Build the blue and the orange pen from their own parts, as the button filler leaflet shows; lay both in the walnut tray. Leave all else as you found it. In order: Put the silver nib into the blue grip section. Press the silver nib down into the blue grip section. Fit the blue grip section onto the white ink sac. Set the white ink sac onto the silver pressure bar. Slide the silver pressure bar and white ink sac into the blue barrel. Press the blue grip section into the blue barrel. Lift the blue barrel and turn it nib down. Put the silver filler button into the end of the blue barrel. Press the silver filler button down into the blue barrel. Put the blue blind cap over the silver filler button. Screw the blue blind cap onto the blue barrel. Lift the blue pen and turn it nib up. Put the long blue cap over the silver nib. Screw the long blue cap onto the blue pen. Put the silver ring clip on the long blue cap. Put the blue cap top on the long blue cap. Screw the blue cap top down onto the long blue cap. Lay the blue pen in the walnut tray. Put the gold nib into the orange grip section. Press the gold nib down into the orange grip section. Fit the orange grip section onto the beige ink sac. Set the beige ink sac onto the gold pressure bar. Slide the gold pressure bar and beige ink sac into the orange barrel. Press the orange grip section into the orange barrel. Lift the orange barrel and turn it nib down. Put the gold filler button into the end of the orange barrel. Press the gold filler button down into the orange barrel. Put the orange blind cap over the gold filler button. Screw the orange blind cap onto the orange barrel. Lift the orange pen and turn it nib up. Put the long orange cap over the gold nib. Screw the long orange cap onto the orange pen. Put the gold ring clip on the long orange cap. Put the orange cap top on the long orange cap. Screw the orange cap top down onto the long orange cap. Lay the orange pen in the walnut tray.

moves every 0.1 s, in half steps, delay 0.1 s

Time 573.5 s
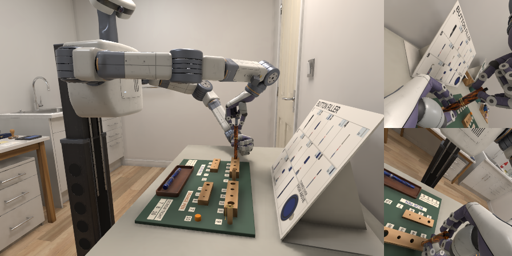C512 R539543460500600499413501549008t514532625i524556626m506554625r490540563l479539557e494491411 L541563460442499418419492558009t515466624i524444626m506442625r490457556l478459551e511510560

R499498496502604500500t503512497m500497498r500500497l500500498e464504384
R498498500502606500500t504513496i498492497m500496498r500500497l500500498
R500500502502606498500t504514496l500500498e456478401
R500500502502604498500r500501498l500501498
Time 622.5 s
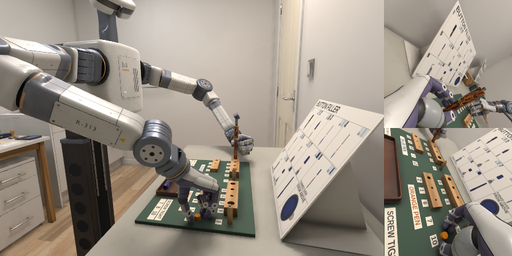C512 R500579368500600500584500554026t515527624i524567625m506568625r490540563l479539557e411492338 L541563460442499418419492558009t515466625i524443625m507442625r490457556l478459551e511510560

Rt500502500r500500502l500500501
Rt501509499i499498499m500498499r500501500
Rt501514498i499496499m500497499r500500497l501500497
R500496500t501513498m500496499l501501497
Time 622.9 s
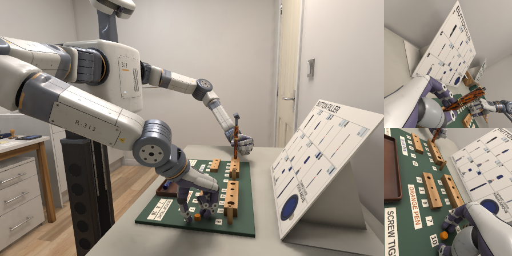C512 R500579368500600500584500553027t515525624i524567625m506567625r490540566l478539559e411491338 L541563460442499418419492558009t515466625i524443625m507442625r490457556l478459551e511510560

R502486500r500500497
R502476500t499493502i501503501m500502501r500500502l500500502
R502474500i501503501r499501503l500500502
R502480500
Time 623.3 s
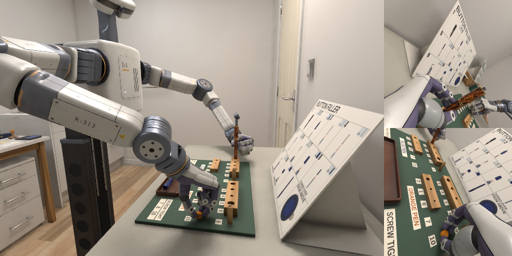C512 R500576368500600500584500553017t515533623i523565625m506565624r491540564l479539557e409491338 L541563460442499418419492558009t515466625i524443625m507442625r490457556l478459551e511510560

Rr500500502l500500502 Lt505476491
hold
R502500500
hold
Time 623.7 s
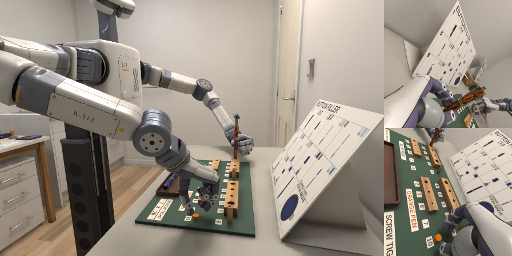C512 R500574368500600500584500554024t515527624i524566625m506566625r490540566l479539559e409490338 L541563460442499418419492558009t516466625i524443626m507442625r490457556l478459551e511510560

hold
hold
R498504500
R494508501
R492514503
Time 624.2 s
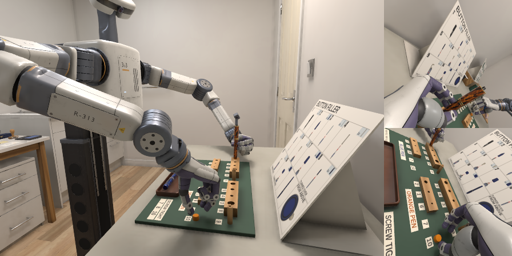C512 R500574368500600500584500554024t515527624i524566625m506566625r490540566l479539560e409491338 L541563460442499418419492558009t516466625i524443626m507442625r490457556l478459551e511510560

R492516503
R494518501
R498516500
R500512500
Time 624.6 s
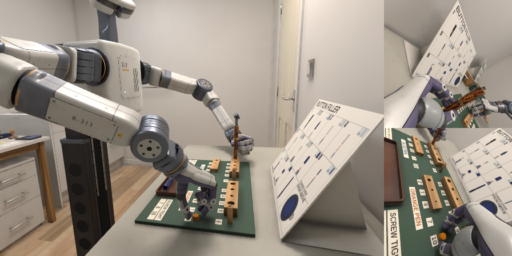C512 R498577368500600500584500554024t515527624i524566625m506566625r490540566l479539560e409491338 L541563460442499418419492558009t516466625i524443626m507442625r490457556l478459551e511510560

R500508500
R498506500
hold
hold
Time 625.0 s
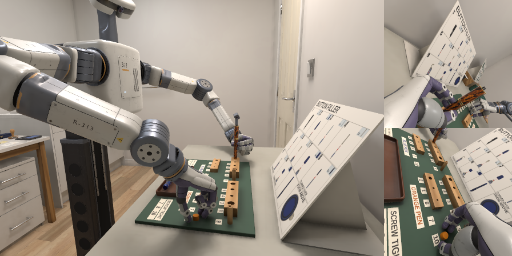C512 R499579368500600500584500554024t515527624i524566625m506566625r490540566l479539560e409491338 L541563460442499418419492558009t516466625i524443626m507442625r490457556l478459551e511510560

hold
Rt500505500i500495500m500496500
hold
Rt500506500i500495500m500495500
Rt500506500i500495500m500495500
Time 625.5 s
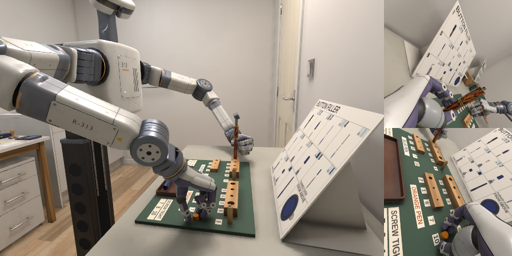C512 R498579368500600500584500553019t515529625i524562625m506563625r490540566l479539560e409491338 L541563460442499418419492558009t516466625i524443626m507442625r490457556l478459551e511510560

Rt500507499i500495500m500495500
Rt500508499i500495500m500495500
Rt500509499i500495500m500495500 Lt503476491i497513495m499510495
Ri500495500m500495500
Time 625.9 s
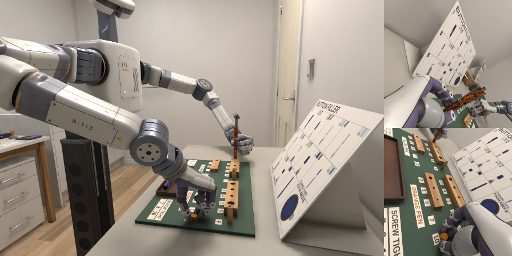C512 R498579368500600500585500553012t515530625i524557626m506557625r490540566l479539560e409491338 L541563460442499418419492558009t516466625i524443626m507442625r490457556l478459551e511510560

Rt500505499i500494500m500495500
Rt501509497i499498499m500499499
Rt501514496i498497498m500498498r500501498l500500498
Rt502519494i498497497m500497497r500500497
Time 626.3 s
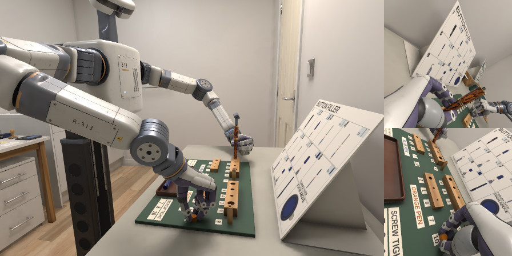C512 R498579368500600500585500553009t515531625i524554626m506555625r490540566l479539559e409491338 L541563460442499418419492558009t516466625i524443626m507442625r490457556l478459551e511510560

Rt502518495i499496498l501500497
Ri499494498m499495498r500500497
Rt501515496r500500497l501501498
Rr500500497l500500498
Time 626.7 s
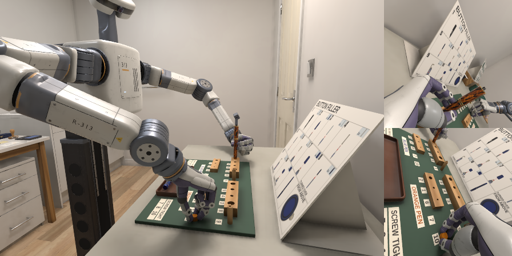C512 R498579368500600500584500553007t515533625i524555626m506555625r490540563l479540557e409491338 L541563460442499418419492558009t516466625i524443626m507442625r490457556l478459551e511510560

hold
Rt501508498i499497499m500497499r500500499
Rt501500500i500501500m501500500r500500501l500500501
Rt500498500i500502500m500502500
Rt500496500i500504500m500504500
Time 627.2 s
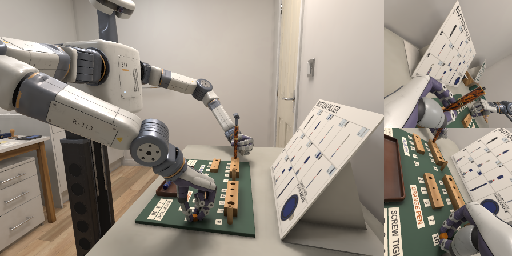C512 R498579368500600500584500553008t515532625i524556626m506555625r491540561l479540555e409491338 L541563460442499418419492558009t516466625i524443626m507442625r490457556l478459551e511510560

Rt500491499i501511499m500511499r500500502l500500501
Ri500511499m500511499l500500502
R498504500t500491500i499507500m500507500r500500502
Rr500500502l500500502
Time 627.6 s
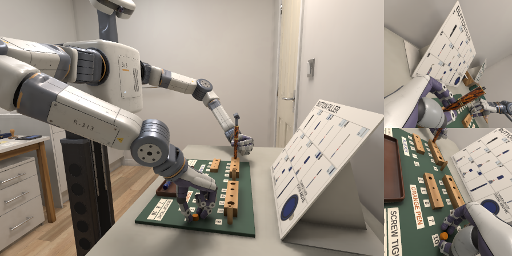C512 R499579368500600500584500554024t515527624i525566625m506566624r491540563l479540557e410492338 L541563460442499418419492558009t516466625i524443626m507442625r490457556l478459551e511510560

Rt500498500i499501500m500501500r499500503l500499502
Rt501506500i500499500m500499500r499500501
Rt501511498i500497499m500497499r500501498l501500499
R500502500t501514498i499495499m500496499r500500497l501501497
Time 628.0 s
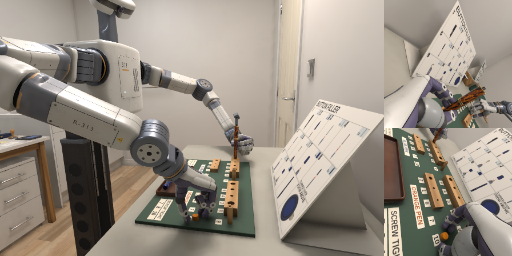C512 R498579368500600500584500554028t515525624i524567625m506567625r490540565l478539559e409492338 L541563460442499418419492558009t516466625i524443626m507442625r490457556l478459551e511510560

R502496500t501512497m500496499r500500497
R500486500t500494501i500502501m500502501r500500502l500500502
R500476500t499490502r500500502l500499502
R502474500t499490502i501503501r500500502l500500502
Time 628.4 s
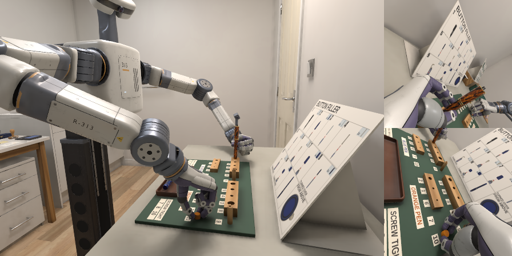C512 R499578368500600500584500554013t516536622i523564625m506564624r490540563l479540557e409491338 L541563460442499418419492558009t516466625i524443626m507442625r490457556l478459551e511510560

R504480501t500496501r500500502l500500501
Rt500499500
Rr500500501
R500500500t500501500
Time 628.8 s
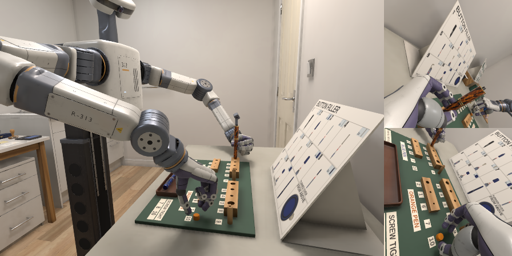C512 R499574368500600500584500554025t515527624i524566626m506566625r490540566l479539559e408491338 L541563460442499418419492558009t516466625i524443626m507442625r490457556l478459551e511510560

hold
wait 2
R500506500
R500510502e506498499
R500514502e510496499
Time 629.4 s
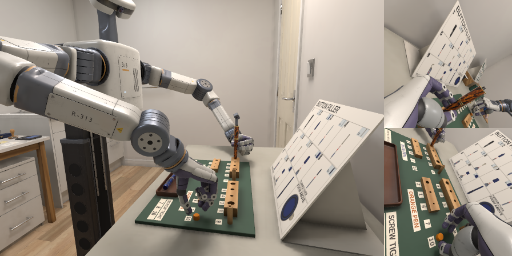C512 R499575368500600500584500554024t515527624i524566626m506566625r490540566l479539559e408490338 L541563460442499418419492558009t516466625i524443626m507442625r490457556l478459551e511510560

R500514500
R500516500
R500516500
R500512500
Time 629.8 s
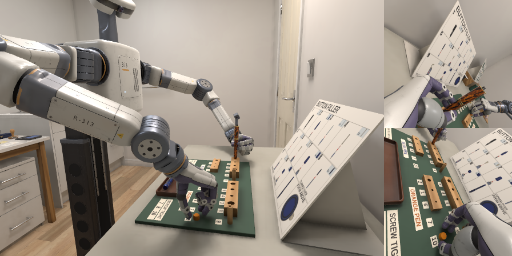C512 R499577369500600500584500554024t515527624i524566626m506566625r490540566l479539559e410490338 L541563460442499418419492558009t516466625i524443626m507442625r490457556l478459551e511510560

R500508500
hold
hold
hold
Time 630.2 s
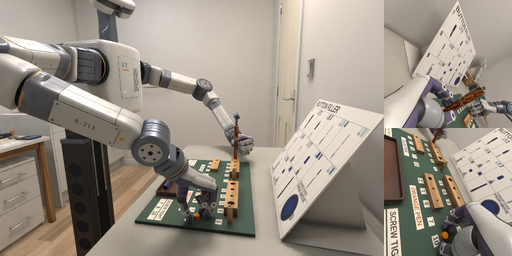C512 R499579369500600500584500554024t515527624i524566625m506566625r490540566l479539559e410491338 L541563460442499418419492558009t516466625i524443626m507442625r490457556l478459551e511510560

Rt500504500i500495500m500495500
hold
R498504500t500505500i500494500m500495500
Rt500504500i500493499m500495500
Rt500504500i500492499m500495500
Rt500504500i499492499m500495500
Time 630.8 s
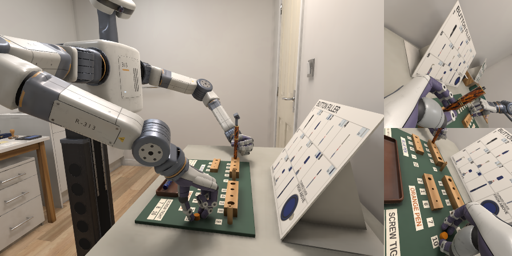C512 R499579369501600500584499554015t515532624i524563626m506561625r490540566l479539559e410491338 L541563460442499418419492558009t516466625i524443626m507442625r490457556l478459551e511510560

Rt500502500i499494500m500495500
Rt500502499i499498499m500499499
Rt501507498i499497498m500498498r500500498l500500499
Rt502512496i499496497m500497497r500500497l501500497 Lt502476491
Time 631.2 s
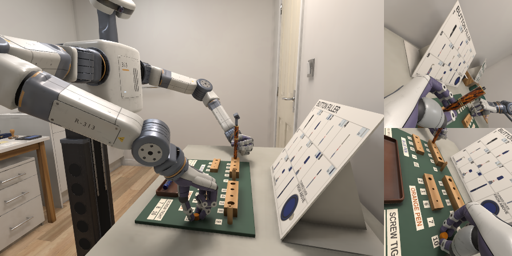C512 R499579369500600500584500554009t515533624i524558625m506557625r490540566l478539559e410491338 L541563460442499418419492558009t516466625i524443626m507442625r490457556l478459551e511510560

Ri499495498m500496498r500500497
Rr500500497l501501497
Rt501510497i499494499m500496499r500500497l501500498
Rr500500497l500500498
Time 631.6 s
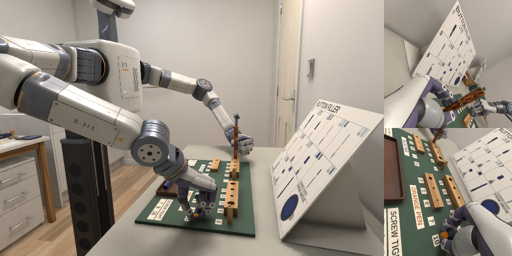C512 R499579369500600500584500554008t515535624i524558625m506557625r490540562l479540556e410491338 L541563460442499418419492558009t515466624i524443626m507442625r490457556l478459551e511510560

Rr500500497l500500498
R500500502
R500494502t502511497i499496498r500501497l500501498
R501474504
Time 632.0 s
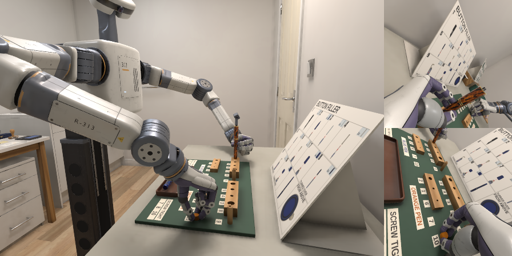C512 R499579369500600500584500554007t514535624i524557626m506557625r490540559l479540554e410491338 L541563460442499418419492558009t515466624i524443626m507442625r490457556l478459551e511510560

R503448507
R508424517500498500500i498494498m499495498r499501499l500501498
R514406532500496500500
R523402548500496500500
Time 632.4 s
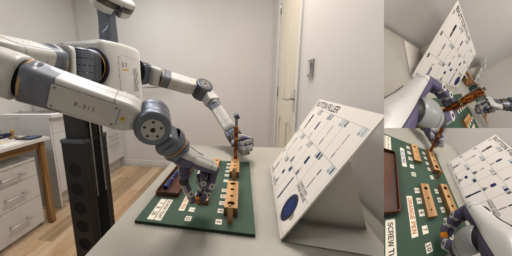C512 R500564372500600500584500555007t515535624i524558625m506557625r490541557l478541551e407488338 L541563460442499418419492558009t515466624i524443626m507442625r490457556l478459551e511510560

R531406565500494500500t501510497r500501499
R537420580500494502500
R542430589500494502500e570478504 Le500500502
R546442598500494500500e584474508
